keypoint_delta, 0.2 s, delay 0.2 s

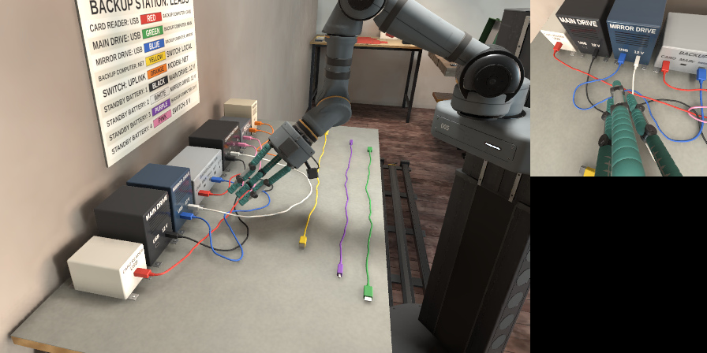R -56 455 810, -72 67 -19, -54 -38 75, 28. Base. Camera 552, 1 45 89, 100 -1 0

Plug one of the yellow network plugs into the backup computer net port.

R529500512532501459513501440 B500500500
